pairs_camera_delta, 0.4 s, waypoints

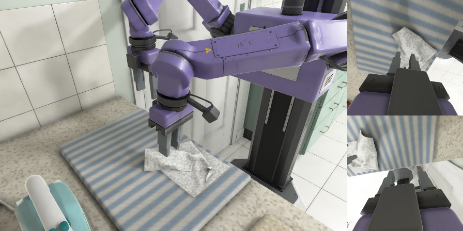R -74 -75 668, 3 83 55, -67 -39 63, 62. L -10 74 557, -7 81 58, 66 -40 64, 26. Camera 459, -3 -83 -55

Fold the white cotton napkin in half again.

R: position x=+0 y=+0 z=+0 | L: position x=-36 y=+1 z=+5 rotation rx=+1.2 ry=-27.0 rz=-14.9
